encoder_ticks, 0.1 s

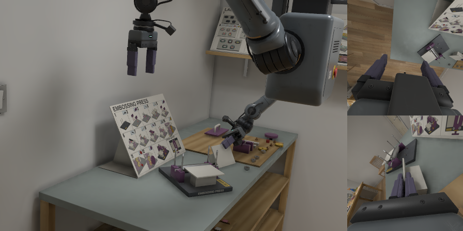R joints 22 70 -70 89 -21 53 -124, 341 -277 928, 11 95 -29, 80 -26 -53, 9. L joints -23 139 33 114 -69 39 146, 432 315 1300, 0 0 -100, 0 -100 0, 94. Torso joints 631. Base. Camera -241 1388 1459, 44 -87 -23, -88 -47 8
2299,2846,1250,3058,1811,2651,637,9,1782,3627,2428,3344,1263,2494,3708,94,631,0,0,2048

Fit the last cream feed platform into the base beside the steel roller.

2299,2849,1252,3062,1811,2649,639,0,1782,3626,2428,3344,1263,2494,3708,94,631,0,0,2048
